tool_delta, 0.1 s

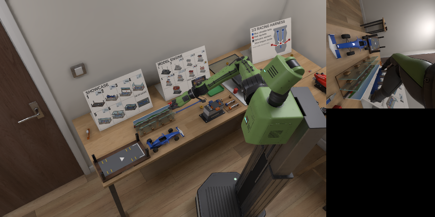R 64 1282 1098, -58 71 39, -64 -12 -76, 55, tips 14 -2 125, 16 90 126, 6 45 63, -10 43 56. Base. Camera 1447, 0 77 64, 100 0 0

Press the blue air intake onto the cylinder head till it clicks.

R500500500500500500485t502530500i502470497m500500500r500500500 B499500497
